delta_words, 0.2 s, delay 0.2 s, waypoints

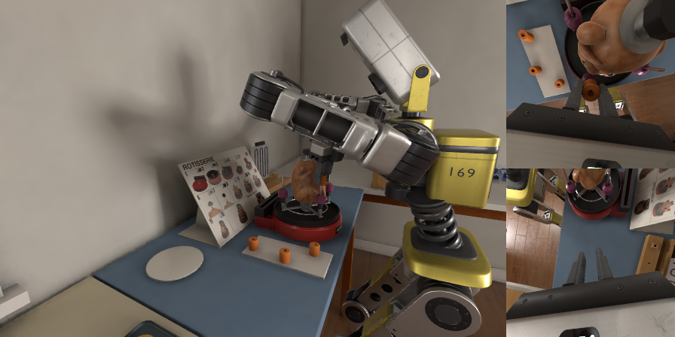R 279 145 1114, -8 87 -48, -99 0 16, 20. L 212 225 735, -12 98 18, 81 -1 58, 28. Base. Camera 435, -1 24 97, 100 3 0

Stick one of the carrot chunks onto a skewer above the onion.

R right 0 tipaway 0 L left 1 down 31 cw 1 close 28 B500500500
